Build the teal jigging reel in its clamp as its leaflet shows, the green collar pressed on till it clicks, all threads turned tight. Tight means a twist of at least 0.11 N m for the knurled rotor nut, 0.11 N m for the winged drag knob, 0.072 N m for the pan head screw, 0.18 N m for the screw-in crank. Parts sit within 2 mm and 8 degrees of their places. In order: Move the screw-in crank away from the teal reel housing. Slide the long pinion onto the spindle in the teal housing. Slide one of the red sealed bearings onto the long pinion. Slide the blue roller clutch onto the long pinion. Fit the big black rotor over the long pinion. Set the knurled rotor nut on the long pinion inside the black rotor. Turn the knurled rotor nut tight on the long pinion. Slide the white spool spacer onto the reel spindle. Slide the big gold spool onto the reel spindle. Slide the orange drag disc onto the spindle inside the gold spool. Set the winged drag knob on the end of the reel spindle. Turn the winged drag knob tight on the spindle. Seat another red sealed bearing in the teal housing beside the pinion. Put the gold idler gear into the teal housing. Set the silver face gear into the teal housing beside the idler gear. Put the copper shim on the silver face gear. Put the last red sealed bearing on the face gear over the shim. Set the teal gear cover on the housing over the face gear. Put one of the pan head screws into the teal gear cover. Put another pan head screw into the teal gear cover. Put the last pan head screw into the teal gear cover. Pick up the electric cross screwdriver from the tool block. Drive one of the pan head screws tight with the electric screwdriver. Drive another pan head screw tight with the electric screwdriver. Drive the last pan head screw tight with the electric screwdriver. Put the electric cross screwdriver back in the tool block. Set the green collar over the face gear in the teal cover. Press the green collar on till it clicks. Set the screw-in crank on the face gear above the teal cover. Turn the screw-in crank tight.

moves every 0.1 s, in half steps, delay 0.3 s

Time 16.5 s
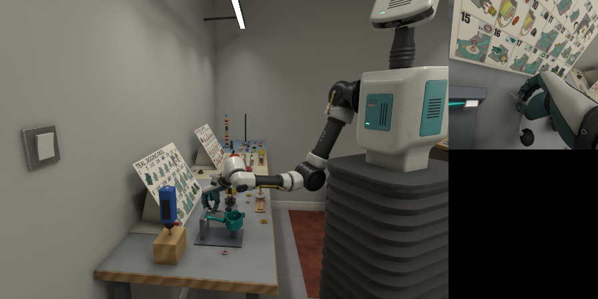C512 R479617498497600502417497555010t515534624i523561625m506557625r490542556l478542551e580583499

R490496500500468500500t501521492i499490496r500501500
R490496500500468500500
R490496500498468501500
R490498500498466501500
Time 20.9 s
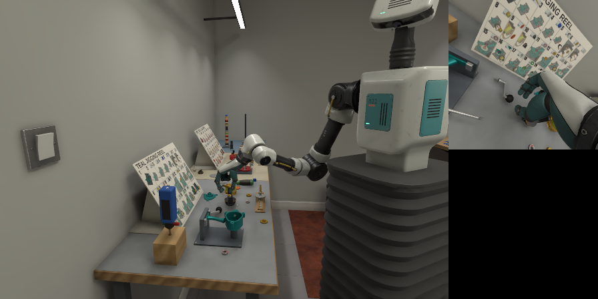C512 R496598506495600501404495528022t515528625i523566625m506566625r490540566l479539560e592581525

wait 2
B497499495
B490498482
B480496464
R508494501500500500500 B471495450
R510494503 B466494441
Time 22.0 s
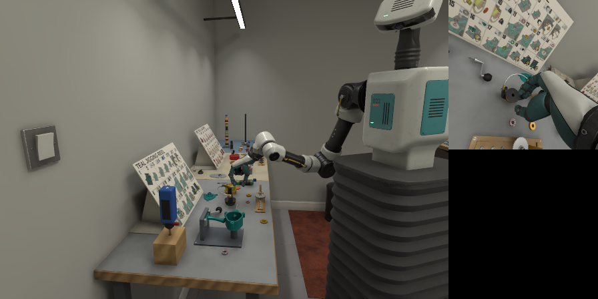C512 R518598534495600502410495543022t515528625i523566625m506566625r490540566l479539560e619581538

hold
hold
hold
hold
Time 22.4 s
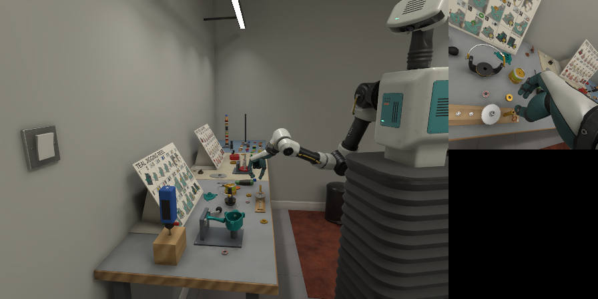C512 R533598548495600502414495551022t515528625i523566625m506566625r490540566l479539560e629582541

hold
hold
hold
hold
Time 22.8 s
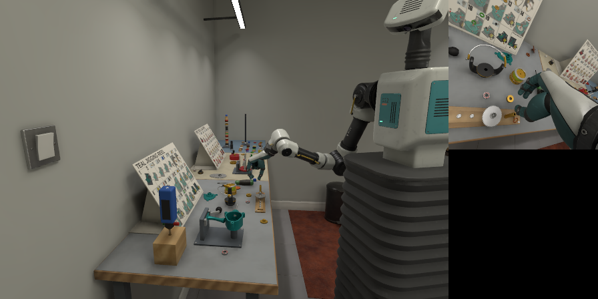C512 R531599547496600502414495551022t515528625i523566625m506566625r490540566l479539560e629581541

hold
hold
R520498500500508500500
R538498501500516500500
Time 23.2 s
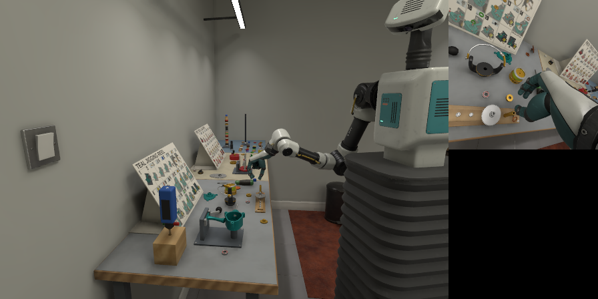C512 R532598548495600502414495551022t515528625i523566625m506566625r490540566l479539560e629581541

R544498499500518500500
R536498498502516499500
R520498500
hold
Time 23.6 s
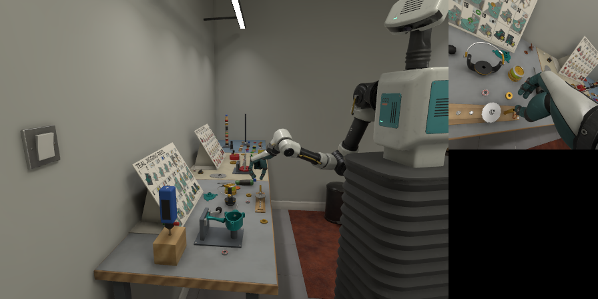C512 R536599548496600502418495557022t515528625i523566625m506566625r490540566l479539560e633582541

R499498498
hold
hold
R492518493
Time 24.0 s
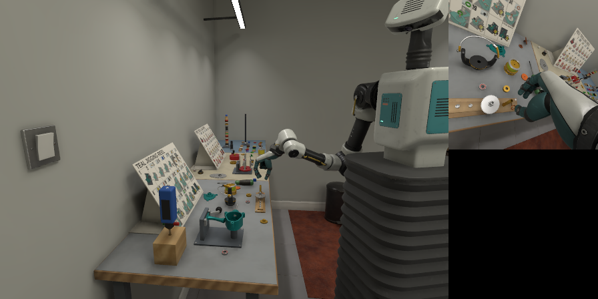C512 R540599548496600503421495561022t515528625i523566625m506566625r490540566l479539560e635582540

R483536491501500502500
R483544491
R488536494
R496528498
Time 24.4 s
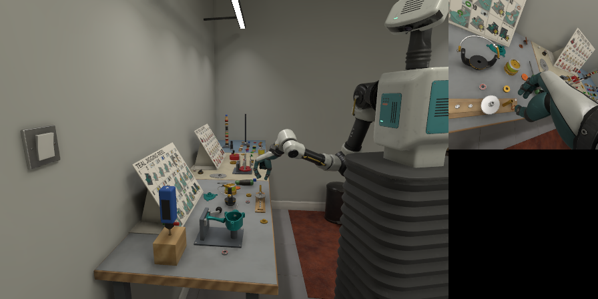C512 R539601548496600503421495561022t515528625i523566625m506566625r490540566l479539560e635583537

R499522498
R502514499
R500506497
hold
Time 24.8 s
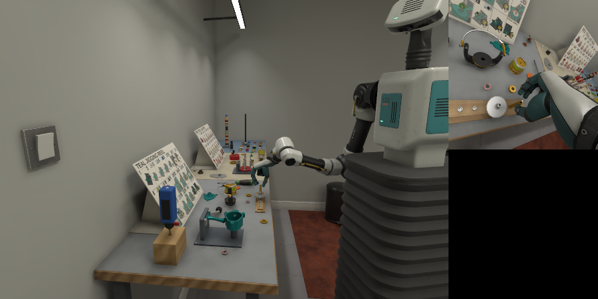C512 R536608547496600504421494561022t515528625i523566625m506566625r490540566l479539560e635584534

hold
hold
Rt500506500i500495500m500496500
hold
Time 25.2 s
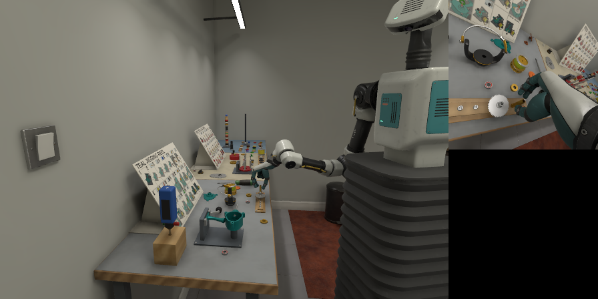C512 R537610547496600504421494561022t515528625i523566625m506566625r490540566l479539560e636585533

Rt500506500i500494500m500495500
Rt500505500i500494500m500496500
Rt500505500i500494500m500496500
Rt500505500i500494500m500495500
Rt500506500i500494500m500495500
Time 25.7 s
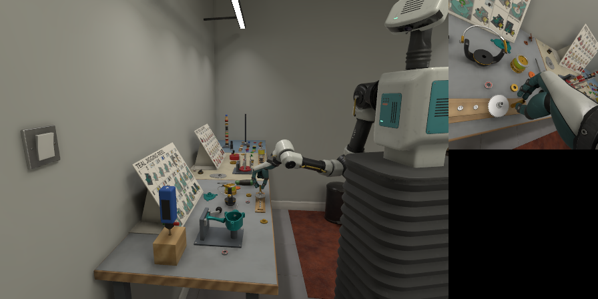C512 R537610547496600504421494561011t515535625i523560626m506561625r490540566l479539560e636585533

Rt500504498i500498499m500499499
Rt500508497i499498498m500498498r500500498l500501498
Rt500509496i499499498m499496497r500500497l501500497
Ri500498499m499494497r500500497l501500497
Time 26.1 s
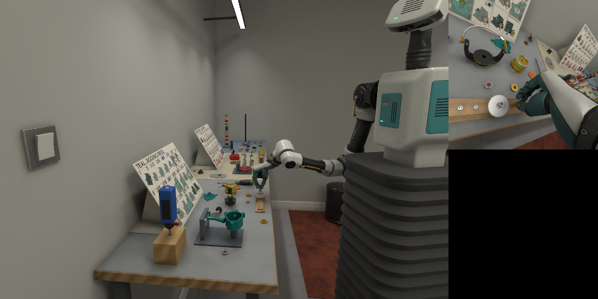C512 R537610547496600504421494561002t515538626i524553626m507558626r490540566l479539560e636585533

Rr500500497l501501497
Rm500494498r500500497l501500498
Rr500500497l500500498
Rr500500497l500500498
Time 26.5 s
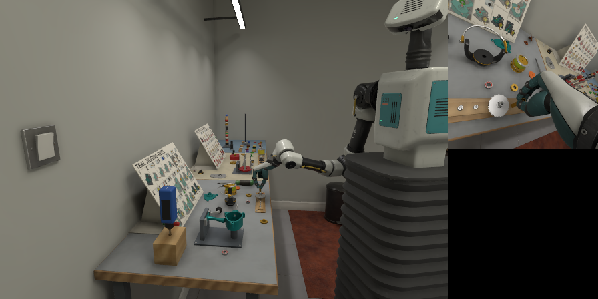C512 R537610547496600504421494561000t516540624i523551624m506558625r490540563l479539557e636585533

hold
Rt499507498r500501497l500501498
R499492496
R499470496
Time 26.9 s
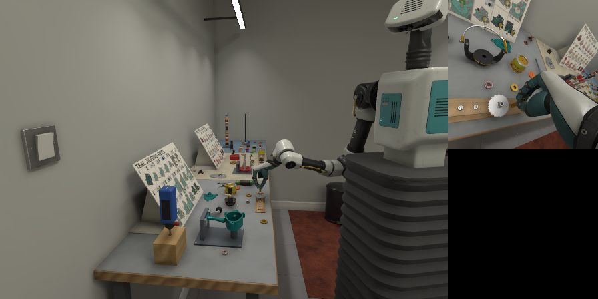C512 R537610547496600504421494561000t516540624i523551624m506558625r490540559l479540553e636585533

R499448496497502500500r500501499l500501499
R494436495493504498500
R485438494486508495500
R475454491477512490500t498507498r499501499
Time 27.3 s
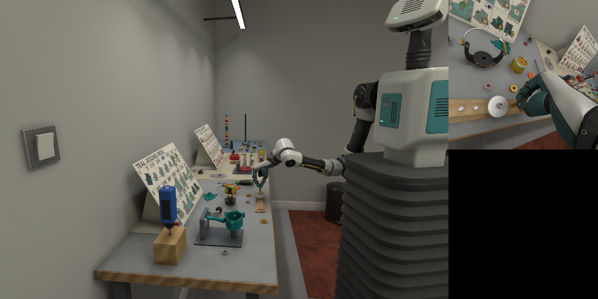C512 R536605547495600503421494561000t516540624i523551624m506558625r490541557l478541552e634584534

R469474489471516485500
R467492487467518483500
R469498486468518484500
R472502484468518484500
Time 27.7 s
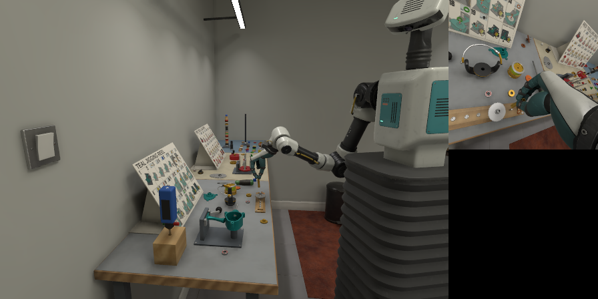C512 R532597545501599489426508567000t516540624i523551624m506558625r490542556l478542551e623581538

R474504482468518484500
R474506480467520483500
R476508478467520483500
R477508477468520484500
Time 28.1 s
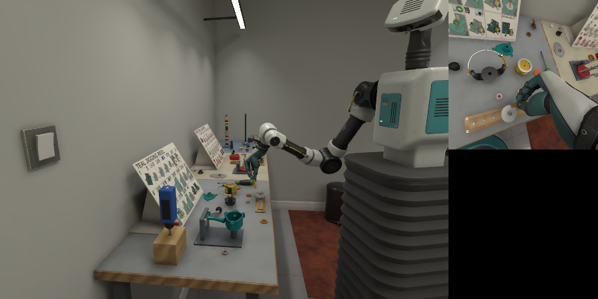C512 R527597541509594467437531571000t516540624i523551624m506558625r490542556l478542551e612577541

R479510476468520484500
R480510475468520484500
R482510471468520484500
R484510469468520484500
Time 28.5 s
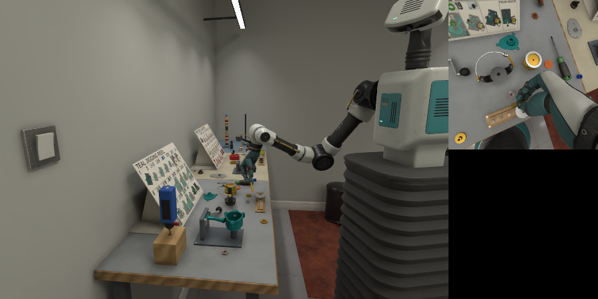C512 R522599536513583445452554569000t516540624i523551624m506558625r490542556l478542551e605574541

R484510469469520483500
R486512468469520483500
R486510465469522483500
R489510466469522483500
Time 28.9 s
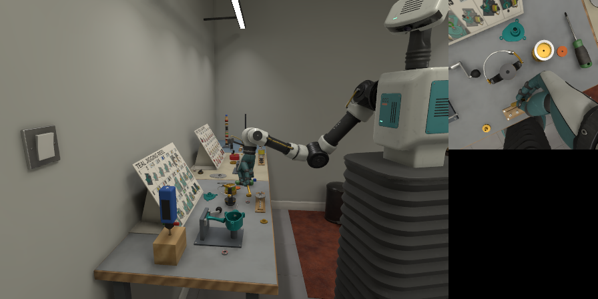C512 R518602530513567427468573560000t516540624i523551624m506558625r490542556l478542551e599571541

R490510465469520483500
R490510465469520483500
R488510461468520482500
R488510461468520482500t497506498m500494497r500501500
